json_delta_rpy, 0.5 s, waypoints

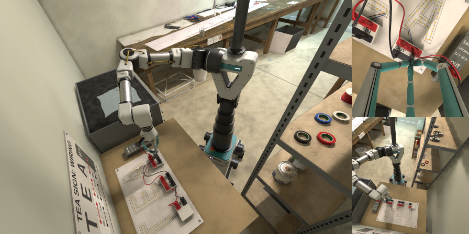R 549 -239 69, 5 -1 -100, -48 -88 -2, 3, tips 0 -8 198, 6 4 199, -6 4 198. Base. Camera 860 178 835, -56 -42 -72, -50 86 -11

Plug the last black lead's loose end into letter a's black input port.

{"arm": {"position": {"x": -1.6, "y": 0.3, "z": -16.5}, "rotation": {"roll": -0.1, "pitch": 0.0, "yaw": 0.0}, "grip": 0.17, "thumb": {"thumb_x": 0.0, "thumb_y": 22.8, "thumb_z": -9.9}, "index": {"index_x": -27.9, "index_y": -17.3, "index_z": -15.6}, "middle": {"middle_x": 28.0, "middle_y": -16.5, "middle_z": -15.0}}, "base": {"forward": 0.6, "left": -0.1, "turn_left": 0.0}}
